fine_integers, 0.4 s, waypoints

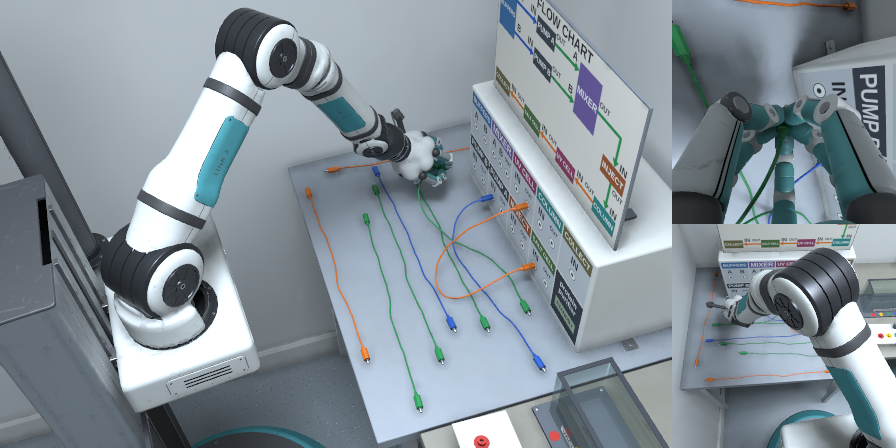R 669 324 76, 66 16 -73, 32 -94 9, 7, tips 0 -12 143, 11 -4 143, 7 9 142, -6 9 143, -11 -4 143. Camera 163 -771 1170, 16 68 -72, 94 -33 -10
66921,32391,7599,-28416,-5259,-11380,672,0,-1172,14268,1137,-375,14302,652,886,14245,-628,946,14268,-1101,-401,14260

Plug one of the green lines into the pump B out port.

67342,29190,6177,-28218,-1331,-13855,0,0,288,13302,-841,214,12829,-848,-1014,12345,655,-853,12681,1073,386,12575
